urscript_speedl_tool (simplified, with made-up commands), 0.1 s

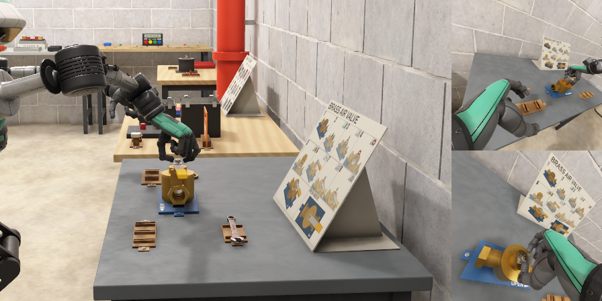R -118 428 1873, 0 100 -1, 99 0 -15, 12, tips 17 27 107, 18 64 108, 7 44 69, -10 41 60, -22 40 54. L -298 362 2244, 0 59 -80, -100 -1 -1, 67, tips 15 -6 124, 23 -87 125, 6 -88 125, -10 -41 66, -21 -39 59. Base. Camera 534, 0 20 98, 100 0 0

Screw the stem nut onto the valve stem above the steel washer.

right: speedl(in_tool([0.006, 0.002, 0.003, -0.06, -0.03, -2.00]), a=5)
right: rq_move(228)
right: set_thumb([0.000, 0.000, 0.000])
right: set_index([0.000, 0.000, 0.000])
right: set_middle([0.000, 0.000, 0.000])
right: set_ring([0.000, 0.009, -0.006])
right: set_little([0.000, 0.000, 0.000])
left: speedl(in_tool([0.000, 0.000, 0.000, 0.00, 0.00, 0.00]), a=5)
left: rq_move(78)
left: set_thumb([0.000, 0.000, 0.000])
left: set_index([0.000, 0.000, 0.000])
left: set_middle([0.000, 0.000, 0.000])
left: set_ring([0.000, 0.000, 0.000])
left: set_little([0.000, 0.000, 0.000])
set_base([0.000, 0.000, 0.00])
